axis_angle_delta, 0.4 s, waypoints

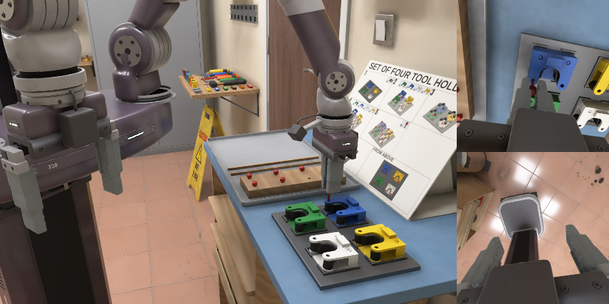R 312 -159 229, 0 0 -100, 0 -100 0, 94. L 438 328 75, 0 1 -100, 76 -64 0, 11. Base. Camera 706 -377 444, -56 74 -37, 81 59 -4

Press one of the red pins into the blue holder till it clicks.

right position: 0.0 0.0 0.0; rotation: -0.46 -0.88 -0.04 0.1
left position: 0.1 0.0 -0.4; gripper: 0.0
base: 0.0 0.0 0.0
